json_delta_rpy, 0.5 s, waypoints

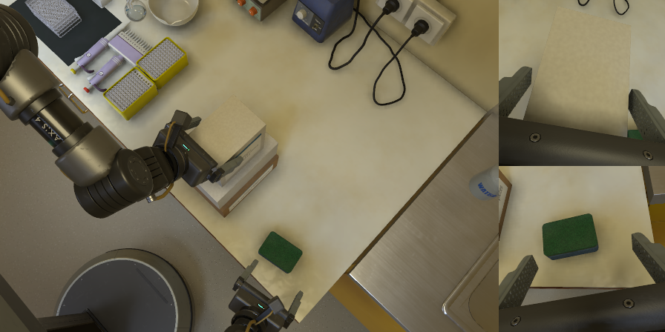R 487 -320 103, 73 13 -67, 17 -98 0, 110. L 584 -44 290, 74 0 -67, 0 -100 0, 110. Camera 421 -295 1060, 22 21 -95, 70 -71 1

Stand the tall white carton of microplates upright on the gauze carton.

{"right": {"position": {"x": -0.4, "y": 0.1, "z": 0.3}, "rotation": {"roll": 0.0, "pitch": -0.1, "yaw": -0.1}}, "left": {"position": {"x": -64.6, "y": 21.5, "z": 53.1}, "rotation": {"roll": 0.0, "pitch": -0.1, "yaw": 0.0}}}
